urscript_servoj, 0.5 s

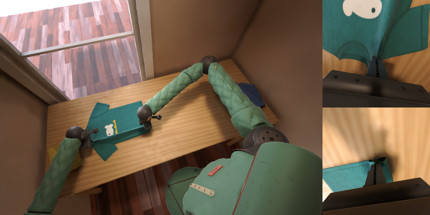R joints 81 37 -97 121 -106 84 24, 613 -50 42, 5 -2 -100, -88 47 -5, 4. L joints 79 52 -91 101 79 -79 -68, 792 291 40, 5 -2 -100, -88 47 -5, 4. Torso joints 656. Base. Camera 284 154 1001, 33 -34 -88, -72 -69 0
servoj([1.4082, 0.6406, -1.7009, 2.1108, -1.8585, 1.4631, 0.4174]) # right
rq_move(246) # right
servoj([1.3725, 0.9080, -1.5860, 1.7659, 1.3802, -1.3757, -1.1844]) # left
rq_move(245) # left
set_torso([0.656])
set_base([0.000, 0.000, 0.0000])

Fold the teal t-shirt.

servoj([1.4617, 0.6430, -1.6893, 2.1312, -1.8776, 1.5186, 0.4238]) # right
rq_move(255) # right
servoj([1.3927, 0.9195, -1.5425, 1.7852, 1.3750, -1.3516, -1.1801]) # left
rq_move(241) # left
set_base([0.000, 0.000, 0.0005])
